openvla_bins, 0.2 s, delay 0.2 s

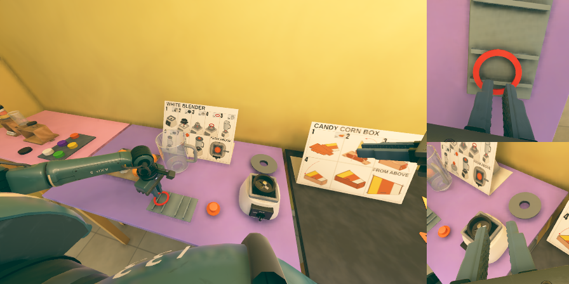R 357 20 331, -45 2 89, 83 -37 43, 21. L -232 211 594, 0 77 63, -36 59 -72, 13. Base. Head 15 40. Camera 606, 0 -77 -64

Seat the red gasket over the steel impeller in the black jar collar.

128 128 128 128 128 128 48 130 131 131 128 128 128 30 128 128 128 128 128
